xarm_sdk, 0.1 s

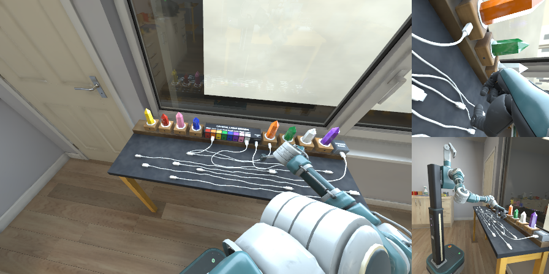R 185 -627 70, -49 -35 -80, 59 -81 -1, 8, tips 18 30 107, 18 64 108, 6 43 75, -10 40 66, -22 39 59. Base. Head -35 48. Camera 114 -51 693, 55 -38 -75, -57 -82 0
arm.set_servo_cartesian([185.3, -627.2, 69.6, -179.4, 36.6, 36.6])
arm.set_gripper_position(75)
arm.move_thumb(17.8, 30.3, 106.6)
arm.move_index(17.5, 64.3, 108.1)
arm.move_middle(6.3, 43.3, 74.7)
arm.move_ring(-9.7, 40.4, 66.1)
arm.move_little(-21.6, 39.2, 59.5)
base.move(0.0, 0.0, 0.0)
head.move(-34.9, 48.0)

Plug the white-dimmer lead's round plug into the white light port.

arm.set_servo_cartesian([182.1, -628.4, 64.5, -179.3, 36.5, 37.7])
arm.set_gripper_position(77)
arm.move_thumb(17.9, 30.2, 106.7)
arm.move_index(17.7, 64.4, 107.7)
arm.move_middle(6.3, 43.3, 74.8)
arm.move_ring(-9.8, 40.4, 66.7)
arm.move_little(-21.4, 39.2, 59.5)
